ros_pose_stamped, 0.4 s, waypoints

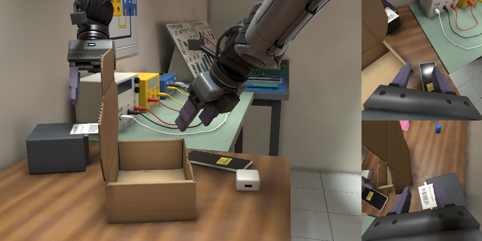R 544 -38 146, -9 58 -81, 99 15 0, 57. L 333 -35 101, 46 -45 -76, -71 -71 -1, 55. Base. Camera 301 761 312, 7 -96 -26, -100 -7 0
right_pose: {position: {x: 0.5444, y: -0.0385, z: 0.1465}, orientation: {x: -0.621, y: -0.721, z: -0.200, w: 0.233}}
right_gripper: {position: 0.0570}
left_pose: {position: {x: 0.3327, y: -0.0348, z: 0.1013}, orientation: {x: 0.867, y: -0.361, z: 0.319, w: 0.127}}
left_gripper: {position: 0.0550}
base: {forward: 0.0000, left: 0.0000, turn_left: 0.000}

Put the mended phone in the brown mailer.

right_pose: {position: {x: 0.5442, y: -0.0378, z: 0.1465}, orientation: {x: -0.620, y: -0.720, z: -0.202, w: 0.237}}
left_pose: {position: {x: 0.2778, y: -0.0389, z: 0.0963}, orientation: {x: 0.903, y: -0.258, z: 0.331, w: 0.090}}
left_gripper: {position: 0.0770}
base: {forward: -0.0002, left: -0.0002, turn_left: 0.000}
